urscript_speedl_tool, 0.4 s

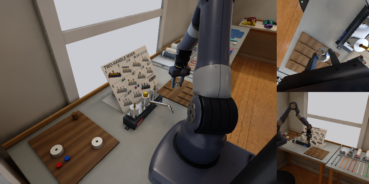R 249 517 754, 0 100 0, -97 0 -25, 40. Base. Camera 655, 2 61 79, 100 -3 0

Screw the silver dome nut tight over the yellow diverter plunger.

speedl(in_tool([0.026, 0.122, -0.049, -0.01, -0.01, -0.70]), a=5)
rq_move(186)
set_base([0.000, 0.000, 0.000])
